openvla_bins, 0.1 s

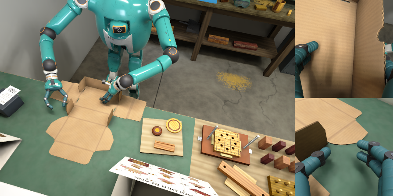R -503 40 1067, 24 96 -11, -87 17 -46, 46, tips 0 -32 146, 12 31 147, -12 31 147. L -254 -39 1165, -62 20 76, 21 -89 41, 96, tips 0 54 145, 12 -52 147, -12 -67 144. Base. Camera 962, 7 -60 -80

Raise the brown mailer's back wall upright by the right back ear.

127 124 122 128 128 128 169 128 121 128 128 135 128 128 135 128 128 128 128 128 128 128 163 128 128 128 128 128 128 128 128 128 128 128 128
